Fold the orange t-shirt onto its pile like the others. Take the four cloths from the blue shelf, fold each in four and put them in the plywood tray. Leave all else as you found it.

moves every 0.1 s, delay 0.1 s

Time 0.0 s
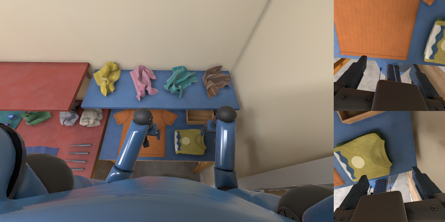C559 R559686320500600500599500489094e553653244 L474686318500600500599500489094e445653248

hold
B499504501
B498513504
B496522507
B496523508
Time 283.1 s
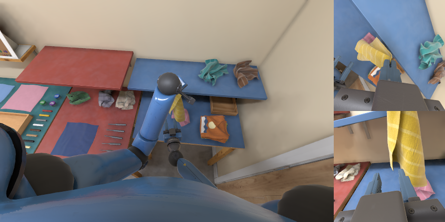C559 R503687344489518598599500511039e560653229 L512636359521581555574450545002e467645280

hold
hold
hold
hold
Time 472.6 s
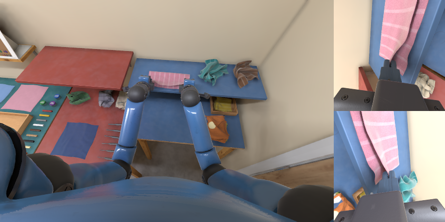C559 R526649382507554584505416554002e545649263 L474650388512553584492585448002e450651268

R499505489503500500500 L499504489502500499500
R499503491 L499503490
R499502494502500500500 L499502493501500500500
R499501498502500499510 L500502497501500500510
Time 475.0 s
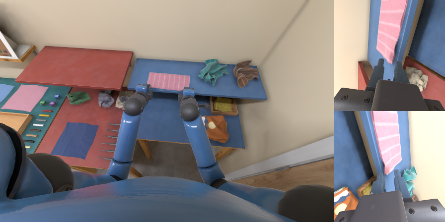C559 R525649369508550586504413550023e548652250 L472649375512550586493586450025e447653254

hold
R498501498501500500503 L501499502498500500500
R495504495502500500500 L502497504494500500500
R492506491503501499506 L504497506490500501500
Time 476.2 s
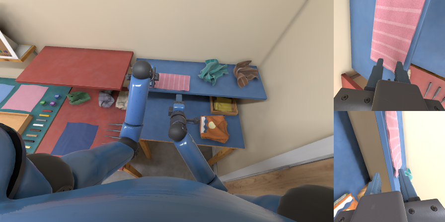C559 R512652357509531595503405531039e552653238 L481642387509584554491555417028e458640294

R487496494506501500500 L514480535497501499500
R485500494505501500505 L515486536494501499500
R483504495505500500500 L515495535490501500500
R482506496505500500500 L514504531487501501500
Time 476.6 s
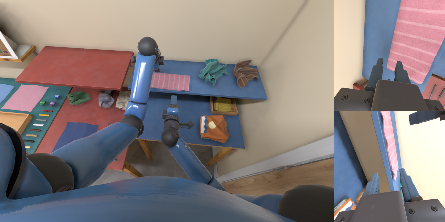C559 R507651355510524597504403524044e552653238 L487636401511588547490548413028e462630307

R483508497505500499500 L512510523485501502500
R483509498505500499504 L509514514484501502500
R483508498504499499500 L507517505483501502500
R484506498503499499500 L504518498483501502500
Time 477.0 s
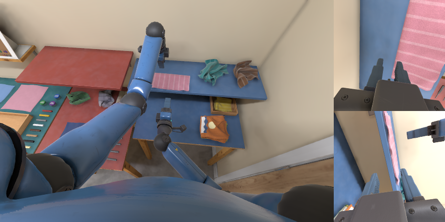C559 R498655353510516598502401516048e549653240 L492642410508597521487522403028e467609324

R483504499503499499500 L502517493484500502500
R485503500503499499500 L500514490486500502500
R489502500503499500500 L499510490489500501500
R493501500502499500503 L499506493493500501500
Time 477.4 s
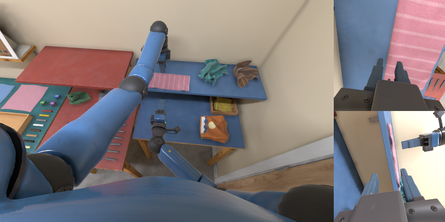C559 R492657353509511599501401511048e547653242 L493648407505600501487502401028e468599329

R497500500 L500503496
R499500500500500500500
hold
L500499500
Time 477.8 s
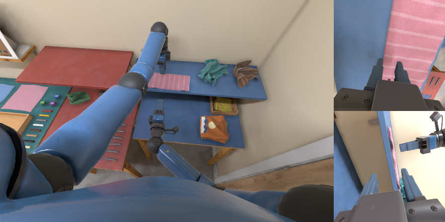C559 R491657354509510599501401510051e546653243 L493649406505600497487498401028e468596331

hold
hold
L500502501
L500505501
L500505501
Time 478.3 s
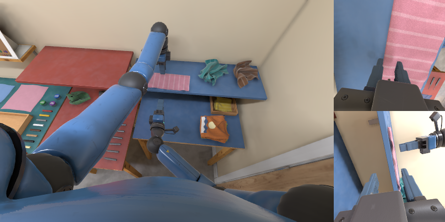C559 R491657354509510599501401510051e546653243 L493650406505600497487498401028e469595331

L500505501
L500505501
L500505500500500499500
L500505499
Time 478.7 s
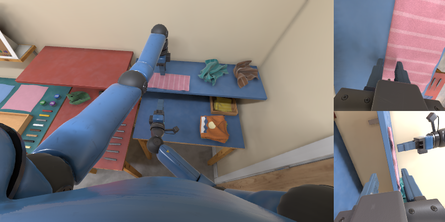C559 R491657354509510599501401510051e546653243 L493653406505600497487498401028e468594331

L500505500
L501503500
hold
hold
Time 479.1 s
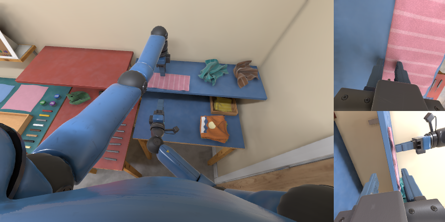C559 R491657354509510599501401510051e546653243 L493654406506600497487498401028e468594331

hold
hold
L499501500
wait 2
L501500499
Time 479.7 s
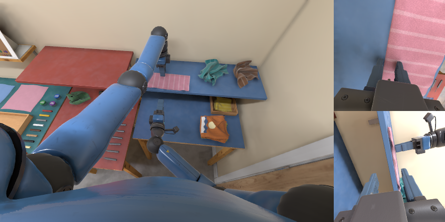C559 R491657354509510599501401510051e546653243 L493655406506600497487498401028e468594331

hold
L500501499
hold
hold
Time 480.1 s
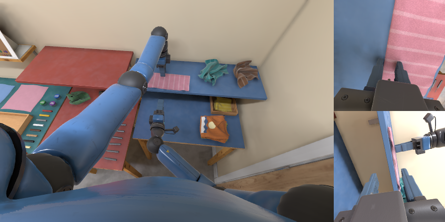C559 R491657354509510599501401510051e546653243 L493655406506600497487498401028e468595331

L500501500
L500501500500500500496
L500500499
L500500497500500500491
